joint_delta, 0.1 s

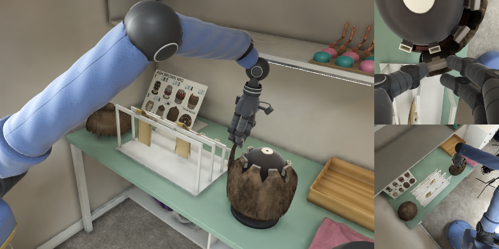R joints -2 134 -29 84 -69 51 -67, 456 -906 308, -4 8 -100, -84 54 7, 20, tips 0 -23 176, 15 23 178, -15 16 176. Torso joints 508. Base. Camera -482 -799 850, 88 9 -47, 12 -99 5

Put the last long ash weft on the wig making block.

R501492496500505492501485t500505498i500491497m500500500 B500500500
